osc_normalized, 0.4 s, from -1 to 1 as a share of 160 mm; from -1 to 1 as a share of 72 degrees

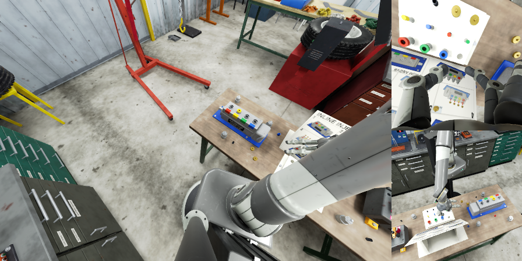R 417 -316 144, 0 3 -100, 7 100 3, 38, tips 0 -32 176, 30 125 157, 0 29 178, -30 125 157. Base. Camera 2 179 820, 46 17 -87, 35 -94 0

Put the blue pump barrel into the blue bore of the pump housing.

[-0.093, -0.218, -0.221, -0.001, -0.002, -0.064, 0.51, 0.000, 0.000, 0.000, 0.000, 0.000, 0.000, 0.000, 0.000, 0.000, 0.000, 0.000, 0.000, 0.000, 0.000, 0.000]
